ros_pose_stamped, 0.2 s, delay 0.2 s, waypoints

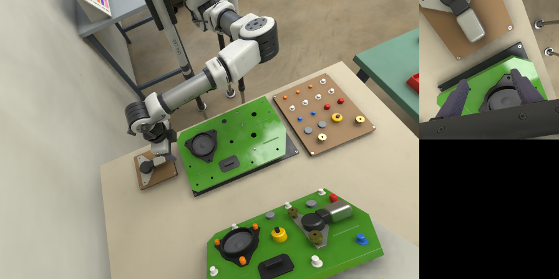R 636 -326 95, 0 0 -100, -95 31 0, 70. Base. Camera 964 -179 705, -44 -2 -90, 37 91 -20
pose: {position: {x: 0.6357, y: -0.3261, z: 0.0955}, orientation: {x: 0.589, y: -0.808, z: -0.003, w: 0.000}}
gripper: {position: 0.0701}
base: {forward: 0.0000, left: 0.0000, turn_left: 0.000}

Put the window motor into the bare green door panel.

pose: {position: {x: 0.6266, y: -0.4130, z: 0.0777}, orientation: {x: 0.662, y: -0.749, z: 0.002, w: 0.001}}
gripper: {position: 0.0542}
